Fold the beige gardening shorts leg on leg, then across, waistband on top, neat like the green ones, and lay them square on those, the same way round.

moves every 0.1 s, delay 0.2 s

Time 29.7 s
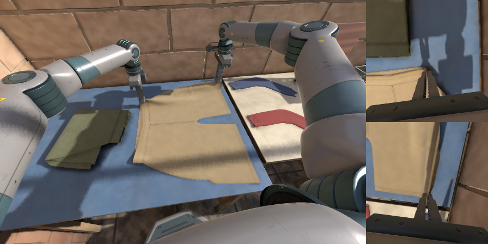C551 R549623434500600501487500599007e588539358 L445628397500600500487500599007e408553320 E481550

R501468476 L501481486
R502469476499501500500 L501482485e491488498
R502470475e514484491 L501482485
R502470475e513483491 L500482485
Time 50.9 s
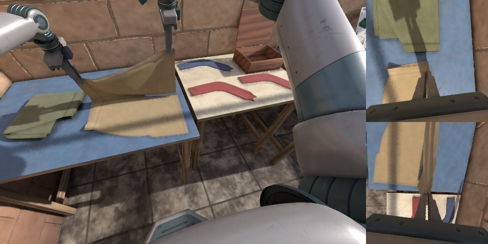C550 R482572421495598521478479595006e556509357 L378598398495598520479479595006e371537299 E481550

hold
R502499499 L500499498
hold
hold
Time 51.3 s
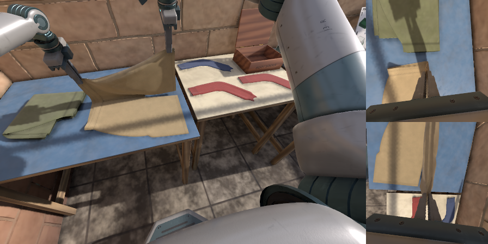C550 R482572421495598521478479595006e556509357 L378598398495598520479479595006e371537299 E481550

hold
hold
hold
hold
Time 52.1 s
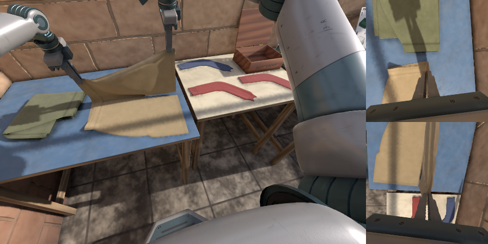C550 R482572421495598521478479595006e556509357 L377598397495598520479479595006e371537298 E481550

hold
hold
hold
hold
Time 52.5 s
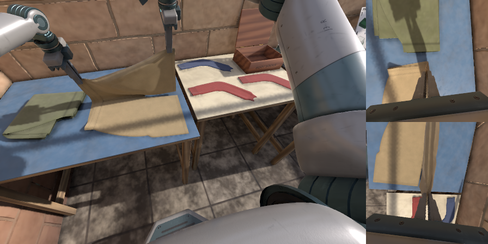C550 R482572421495598521478479595006e556509357 L377598397495598520479479595006e371537298 E481550

hold
hold
hold
hold
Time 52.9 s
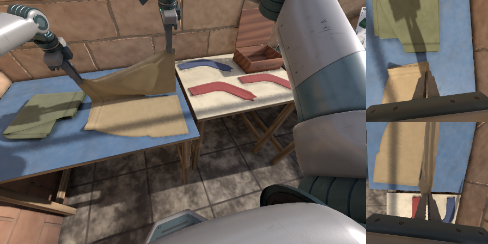C550 R482572421495598521478479595006e556509357 L377598397495598520479479595006e371537298 E481550

hold
hold
hold
hold
hold
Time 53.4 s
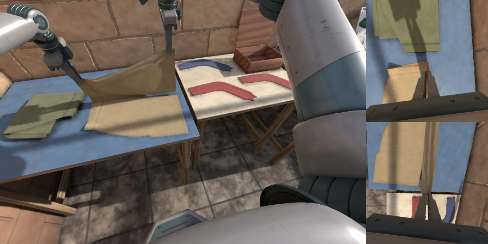C550 R482572421495598521478479595006e556509357 L377598397495598520479479595006e371537298 E481550

hold
hold
R501500497 L501499497500500499500
R500501496
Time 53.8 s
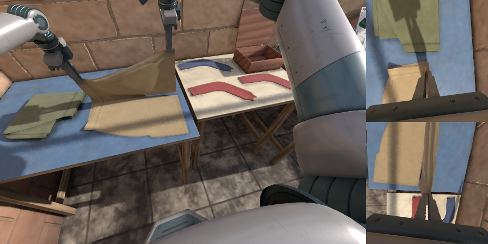C550 R482572421495598521478479595006e556509357 L377598397495598520479479595006e371537298 E481550

R501503495 L501501496501499499500
R501505495501500500500 L501502495
R502508494502500500500 L501504494502500501500e495500495
R502510493503500501500 L501504493502500501500e494501494
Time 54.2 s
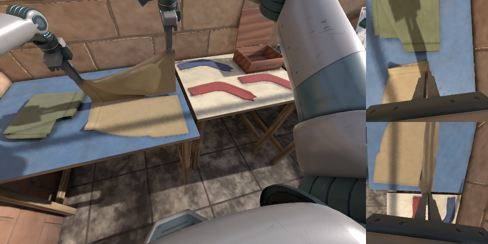C550 R482573420495598521478479595006e556509357 L378599397496598521478479595006e370538298 E481550

R503511491503500501500 L501505492503500501500
R504512490503500501500 L501506491503500500500
R505514485503500501500 L502508490503500501500
R505516481503500501500 L502509488504500501500
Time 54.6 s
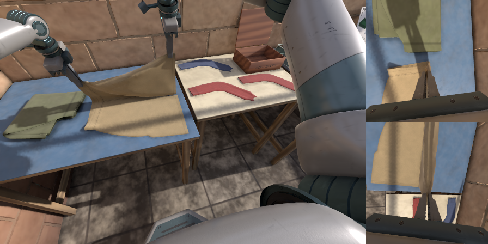C550 R483577418495597524479475595007e560510357 L378601395495597524478476595006e367538295 E481550

R506518478504500501500 L503509487504500501500
R506518477504500501500 L503509486504500500500
R507518477504500501500 L503509487504500500500
R506518477503500501500 L502510487504500501500
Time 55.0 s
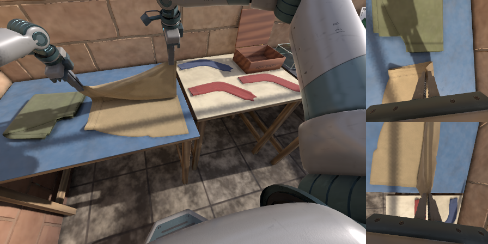C550 R484582413494596528479472594007e566510357 L378604392493596527479472594006e362540290 E481550

R506518478503500501500e511502499 L503510488504500501500
R506519478504500501500 L502509487504500501500
R506518478504500501500 L503509487504500501500
R506518477504500501500 L503509487504500501500
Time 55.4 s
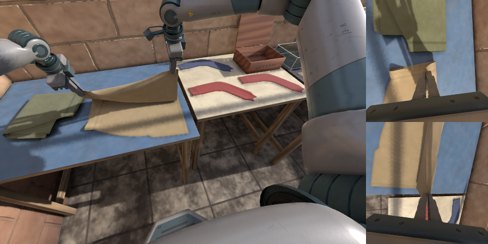C550 R486589406493594532479467592006e571511357 L379608388493594532479467592006e357542285 E481550

R506518478504500501500 L503509487504500501500
R505519478504500501500 L503510487504500500500
R505519478503500501500 L503510487504500500500
R505519478503500501500 L503509488504500501500
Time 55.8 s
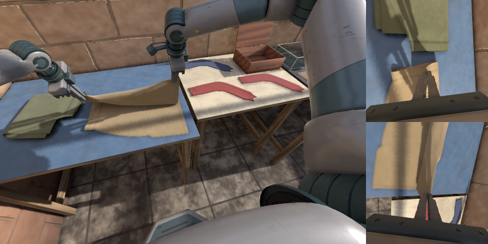C550 R488596398491592538480461590006e575512357 L380612383491592537479462590006e353545280 E481550

R506518478504500501500 L504509488504500501500
R505518479504500501500 L503510488504500501500e494506490
R505518479504500501495 L503510489504500501500e494504490
R505518480504500501500e498509503 L503509489504500501500e494505491
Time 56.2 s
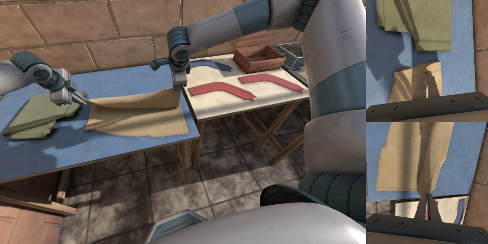C550 R490603390490590542480457588006e577515357 L381615379490590542479457588006e350547276 E481550

R505519480504500500500 L503509489504500501500
R505518480504500501500 L503509489504501501500
R504518480504500501500 L503510489504500501500
R504518480504500501500 L503510489504500501500
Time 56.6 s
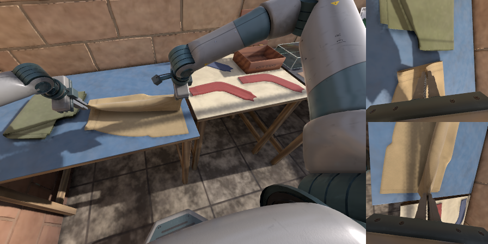C550 R491610384490588546481453586005e577518358 L382619376489588546480453586006e348549272 E481550

R505518481504500501500 L504509489504500501500
R504518480504500501500 L504509489504500501500
R504519480504500501500 L503509489504500501500
R504518480504500501500e490516505 L503510489504500501500
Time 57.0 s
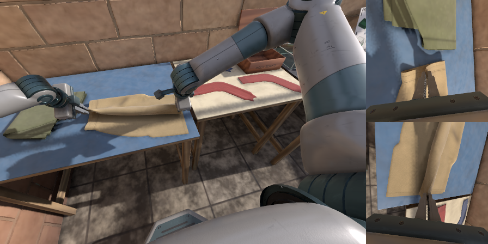C550 R492616378489586550481449584005e576523359 L382622373489586550481449584006e346552268 E481550

R504518481504500501500 L503509490505500501500
R504518482504500500500 L504509491
R504517483504500500500 L504508492504500500500
R503515484504500500500 L503507493504500500500
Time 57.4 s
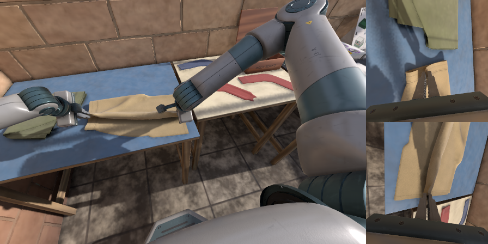C550 R494623371487583554482444581005e574528361 L383627369488583554481444581006e344555264 E481550

R503514486503500501500 L503507493503500501500
R503512487503500501500 L503506494503500501500
R503510490 L502504495
R503508491502500501500 L502504495502500501500
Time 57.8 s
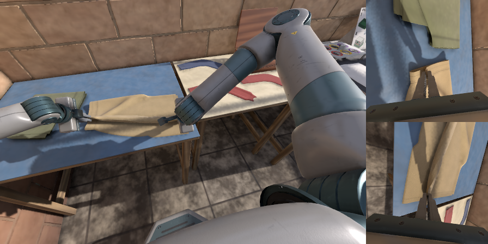C550 R495629366487581557482441579005e570535363 L384629367487581558482441579006e343558262 E481550

R502506493502500500500 L501503496502500500500
R502505494 L501502497
R501503496501500500500 L501500498501500500500
hold
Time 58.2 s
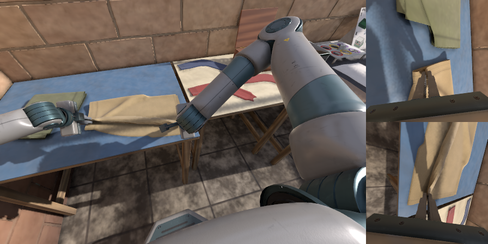C550 R495632363487579559482439577005e568539363 L385631366487579559482439577006e343560260 E481550

L501499499
hold
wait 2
R501497501500500500513 L500497502500500501512
R500495504501500500529 L500495504501500501528
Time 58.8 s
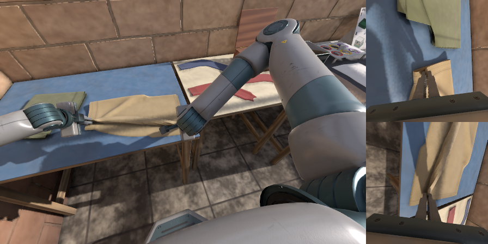C550 R495632363486579560483439577005e568541364 L385631366487579560482439577006e343560260 E481550

R499493507e502491500 L500493506
R499493508500500500516 L499492507501500500515
R499492508 L499492508500500500500
R499493506500500500506 L499492507500500500506
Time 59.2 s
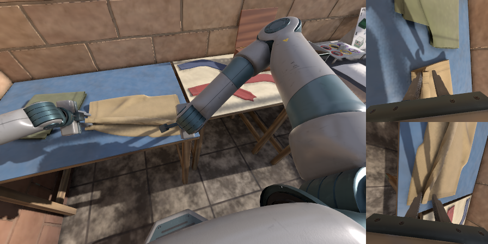C550 R495631364486579560483438577047e568540364 L384630367486579560483438577047e343560260 E481550

R499493505 L500493505
R500495502 L500495501
R501496497498500500500 L501497496498500500500
R502498491496500499500 L502498491496500499500
